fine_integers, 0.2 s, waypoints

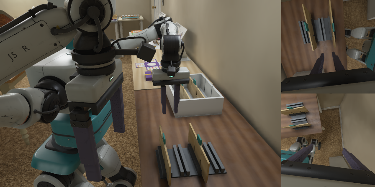R 307 -372 307, 0 0 -100, 0 -100 0, 128. L 386 40 156, 0 1 -100, -96 -29 0, 34. Base. Camera 460 -678 592, -23 86 -45, 97 23 -5
30670,-37163,30666,31399,-1,-6,12800,38616,3965,15585,-25139,18684,143,3445,0,0,0

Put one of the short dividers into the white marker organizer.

30668,-37119,30673,31417,-4,1,12800,38009,-6411,15288,-25184,18738,4,3445,1,-3,-1
